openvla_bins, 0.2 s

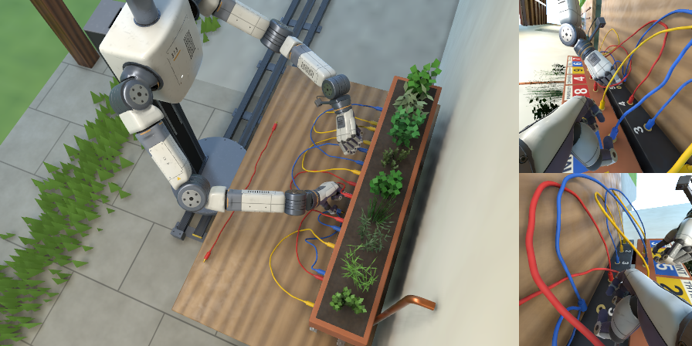R 281 105 1441, 72 51 47, 36 -85 38, 16, tips 17 25 107, 17 69 108, 6 43 74, -10 40 66, -21 39 59. L 343 -92 1413, 73 53 44, 40 -85 35, 16, tips 17 -25 106, 17 -69 108, 6 -44 74, -10 -40 65, -22 -39 60. Base. Camera 1422, -10 -42 -90

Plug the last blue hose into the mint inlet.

122 126 125 128 128 128 42 128 128 128 128 128 128 128 128 128 128 128 128 128 128 128 123 125 125 128 128 128 42 128 128 128 128 128 128 128 128 128 128 128 128 128 128 128 128 128 128
